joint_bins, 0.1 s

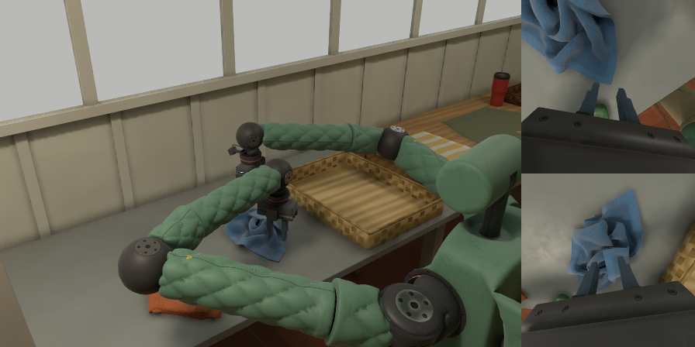R joints 97 15 -83 85 95 -99 -132, 804 109 128, 0 0 -100, 39 -92 0, 34. L joints 107 49 -96 125 102 -89 15, 610 153 88, 0 -1 -100, -87 -50 0, 32. Torso joints 443. Base. Camera -366 925 932, 72 -53 -46, -60 -80 -2

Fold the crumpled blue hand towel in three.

125 129 127 131 125 130 130 79 125 128 126 129 124 129 127 75 128 128 128 128
